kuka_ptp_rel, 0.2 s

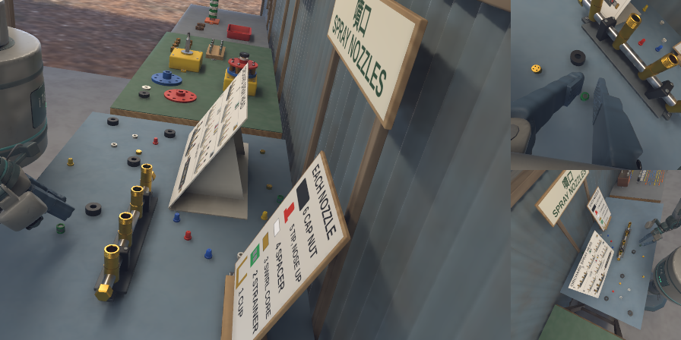R joints 83 66 124 87 45 -20, 241 -299 878, 68 25 -69, 41 -91 7, 21. Torso joints 373. Base. Camera 348 -1113 1460, 29 83 -48, 96 -24 16

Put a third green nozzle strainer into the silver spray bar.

PTP_REL {A1 0.00, A2 1.50, A3 -1.13, A4 0.36, A5 -0.02, A6 -0.51}
